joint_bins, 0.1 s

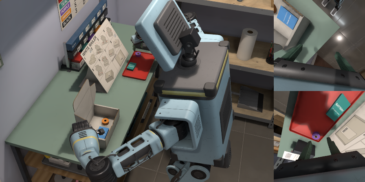R joints 96 70 -103 72 -101 58 -131, 500 -620 100, 21 -21 -95, 65 76 -2, 50. L joints 89 59 -94 109 -99 69 -99, 428 270 96, 3 -16 -99, -50 86 -15, 110. Torso joints 491. Base. Camera -147 1141 1447, 26 -69 -68, -94 -35 1

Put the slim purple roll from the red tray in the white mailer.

121 122 128 112 133 122 124 116 128 128 128 128 128 128 128 255 128 128 128 128
